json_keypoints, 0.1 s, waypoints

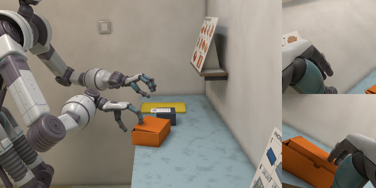R 599 -79 836, 47 -16 -87, 82 -30 50, 79, tips 21 11 153, 30 109 154, 6 111 154. L 704 134 951, 65 -45 -61, -50 35 -79, 27, tips 21 -34 153, 29 -81 155, 6 -82 155. Base. Camera 604 -1655 1388, 3 97 -24, 100 -4 -3
{"right": {"points": [542.4, -60.1, 939.7, 558.5, -64.5, 811.0, 639.3, -93.9, 860.2], "thumb": [21.4, 10.5, 153.0], "index": [29.9, 108.9, 154.2], "middle": [5.7, 111.2, 153.7]}, "left": {"points": [626.7, 188.6, 1024.8, 692.4, 142.7, 932.4, 716.3, 126.1, 969.7], "thumb": [21.3, -34.0, 153.3], "index": [29.4, -81.4, 154.5], "middle": [6.1, -82.1, 154.8]}, "base": [0.0, 0.0, 0.000]}

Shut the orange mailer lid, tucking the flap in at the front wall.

{"right": {"points": [541.6, -59.6, 938.4, 560.4, -65.0, 811.4, 635.6, -92.4, 857.1], "thumb": [21.8, 10.8, 153.0], "index": [29.9, 101.9, 154.8], "middle": [5.7, 105.3, 154.4]}, "left": {"points": [626.2, 189.1, 1023.9, 692.2, 142.8, 931.7, 716.2, 126.0, 970.0], "thumb": [21.3, -34.0, 153.4], "index": [29.4, -81.0, 154.6], "middle": [6.1, -82.0, 154.8]}, "base": [-0.1, 0.3, 0.000]}
